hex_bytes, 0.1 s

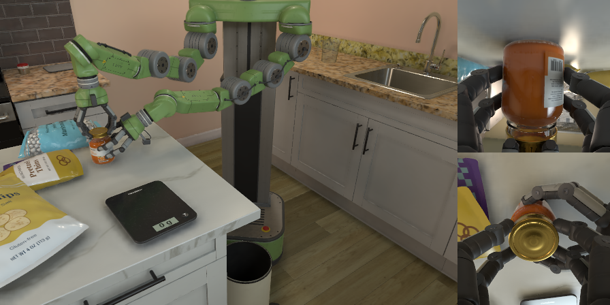R -422 457 1013, 0 100 1, 88 -1 48, 43, tips 19 -29 146, 18 30 146, -18 29 146, -18 -29 146. L -417 516 1014, -80 46 -40, 45 1 -89, 60, tips 19 37 146, 18 -39 146, -18 -40 146, -18 37 146. Camera 1479, 0 47 88, 100 0 0

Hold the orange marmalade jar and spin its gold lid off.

7FE7FF8048097FA58BC7D800800800800800800800800800800800800800800800800800800A2E800800800800800800800800800800800800
